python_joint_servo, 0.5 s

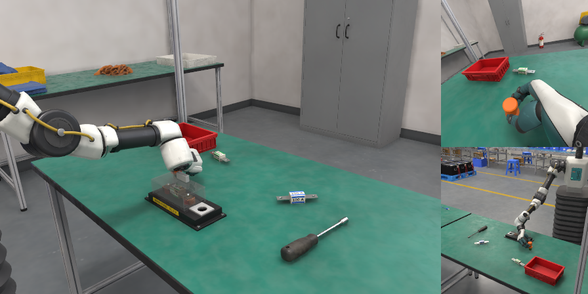R joints 33 17 47 69 -44 -6, 623 -261 43, 21 74 -64, 96 -28 0, 19, tips 15 31 124, 24 62 125, 6 67 125, -10 43 56, -22 42 51. Torso joints 442. Base. Camera -220 -972 513, 79 51 -35, 53 -85 -4
arm.servo_j([0.570, 0.304, 0.817, 1.206, -0.771, -0.109])
arm.gripper.move(0.019)
arm.move_thumb(0.015, 0.031, 0.124)
arm.move_index(0.024, 0.062, 0.125)
arm.move_middle(0.006, 0.067, 0.125)
arm.move_ring(-0.010, 0.043, 0.056)
arm.move_little(-0.022, 0.042, 0.051)
torso.move(0.442)
base.move(0.000, 0.000, 0.000)

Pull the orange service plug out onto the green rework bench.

arm.servo_j([0.567, 0.305, 0.821, 1.206, -0.771, -0.107])
arm.gripper.move(0.029)
arm.move_thumb(0.015, 0.025, 0.124)
arm.move_index(0.024, 0.069, 0.125)
arm.move_middle(0.007, 0.073, 0.124)
arm.move_little(-0.021, 0.042, 0.051)
